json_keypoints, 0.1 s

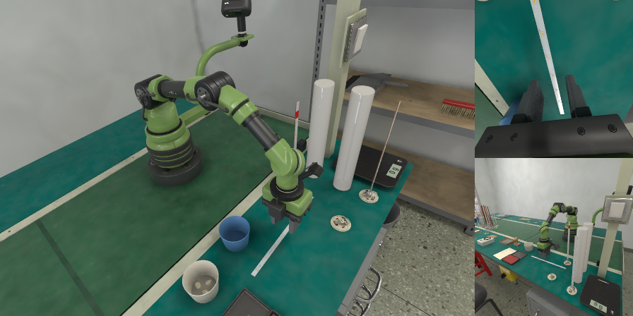R 427 -2 807, 0 1 -100, 100 3 1, 35. Camera 627 -333 1313, -55 55 -63, 75 65 -9
{"arm": {"points": [426.9, -2.7, 927.1, 399.8, -2.6, 806.9, 455.2, -1.2, 807.2]}}

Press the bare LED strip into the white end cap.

{"arm": {"points": [426.8, -1.5, 927.2, 399.1, -2.9, 807.2, 454.5, -1.0, 807.2]}}
